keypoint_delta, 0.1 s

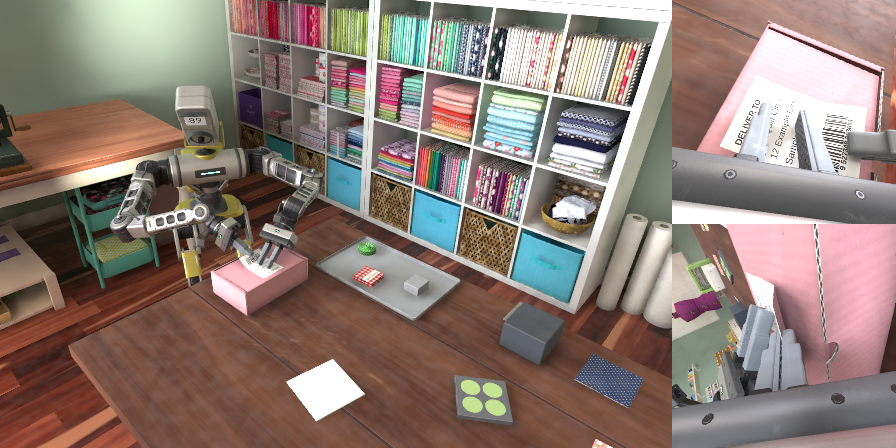R -267 857 1324, 76 46 -45, -35 88 31, 0. L -211 862 1278, -41 63 -66, -85 0 53, 25. Base. Camera 962, 1 49 87, 100 -2 0

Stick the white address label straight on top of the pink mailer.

R500501501504487494496510502 L500506500497503504505503499 B500500500
